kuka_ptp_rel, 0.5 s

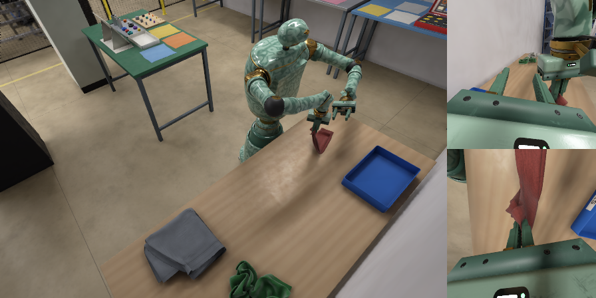R joints 116 36 -109 115 127 -92 -11, 430 -139 986, 0 -1 -100, 91 42 0, 4. L joints 77 35 -83 108 -150 0 -156, 510 -68 1079, 31 -95 0, -91 -30 -29, 50. Torso joints 306. Base. Camera 845 -1130 1975, -52 42 -75, 68 73 -6

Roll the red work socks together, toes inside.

R: PTP_REL {A1 4.58, A2 -1.31, A3 1.07, A4 -10.22, A5 9.42, A6 -6.04, A7 -2.63}
R: GRIP(0.0)
